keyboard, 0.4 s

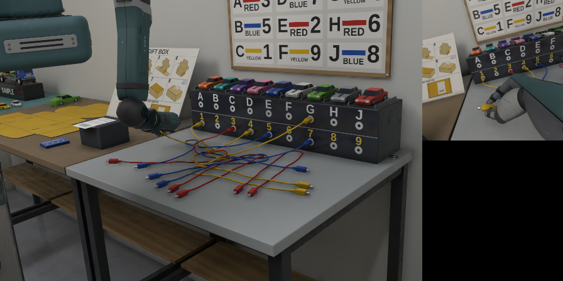R -172 352 1328, -29 59 76, 93 0 36, 0, tips 11 37 124, 18 56 126, 7 45 63. Base. Camera 407, -2 28 96, 100 7 0

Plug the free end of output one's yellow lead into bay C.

> d19 r16 w1 k4 e7 j10 thumb 1 2 -1
